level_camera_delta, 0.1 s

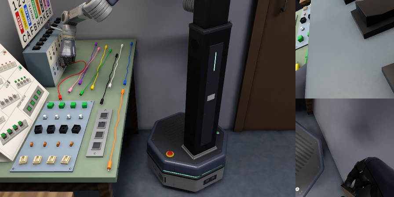R 388 837 1532, 24 86 -44, -41 50 76, 9, tips 18 30 107, 18 65 108, 6 43 74, -10 40 66, -21 39 60. L -455 703 1289, -23 97 11, -11 -14 98, 0, tips 15 -36 105, 19 -56 108, 7 -45 62, -11 -43 56, -22 -42 51. Base. Camera 1531, -2 58 81, 100 4 0

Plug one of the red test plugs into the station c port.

R499500500500500500501t500499500i500500500m500500500r500500500l500500500 L488499499500495500500t507475483i506523482m500500500r500500500l501501500 B500500500
